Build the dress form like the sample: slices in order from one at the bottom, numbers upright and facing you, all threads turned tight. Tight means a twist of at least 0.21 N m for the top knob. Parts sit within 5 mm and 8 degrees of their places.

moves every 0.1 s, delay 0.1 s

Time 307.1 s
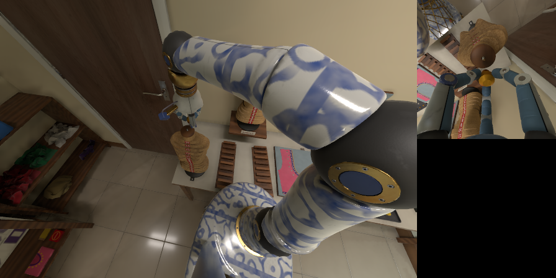C558 R485598333496599514471486595024t500480646i517510646m482511646e541529264

hold
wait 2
R499500499
R498500498499500500500
R497501496
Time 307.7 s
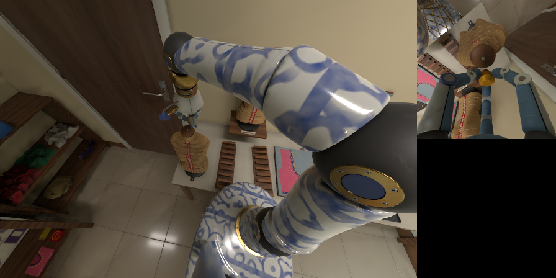C558 R485598333496599514471485595024t500480646i517510646m482511646e541529263

R497501496499500500500t500513494i485492492m514491493
R497500495
R497501496499500500500
R497501496
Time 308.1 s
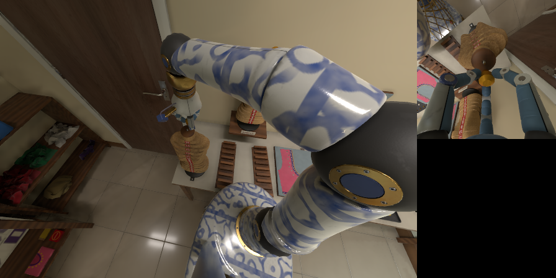C558 R483599331496599513471487595024t500480646i517510646m482510646e540529264

R497501496499500500500
R497501495
R498502496
R498503497499500501500
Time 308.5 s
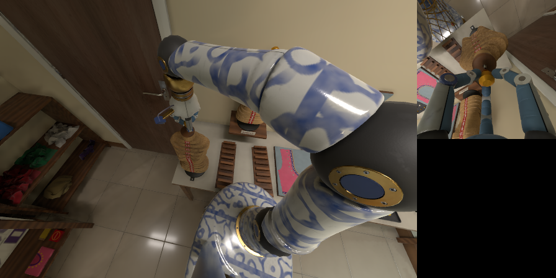C558 R482599330496599512471488595024t500480646i517510646m482510646e540529264

R498504498
R499504498
R500504498
R500505499
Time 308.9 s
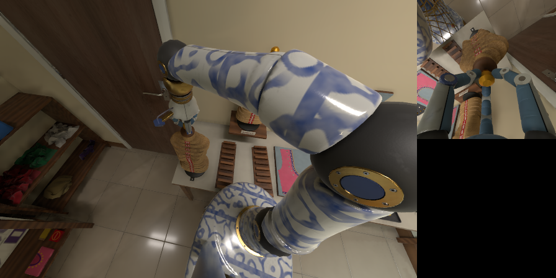C558 R481601328495599511471488595024t500480646i517510646m482510646e540529263

R500506500
R500500500
R501499500
R501500500
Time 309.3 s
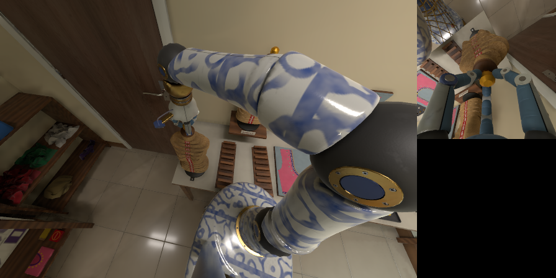C558 R481602328495599511471488595024t500481646i517511646m482511646e540529264

hold
hold
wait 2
R501500500500502500500t500511495i486491492m514492493
R501500500500506500500
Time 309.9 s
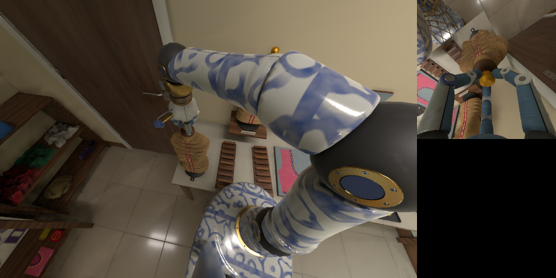C558 R481602328495599511471488595024t500481646i517511646m482511646e540529264

R501500500500509500500t500510495i487491493m513492494
R500500500500511500500t500509496m512492494
R500500500500514500500i486493494
R500500499500517500500i486493493m511491494
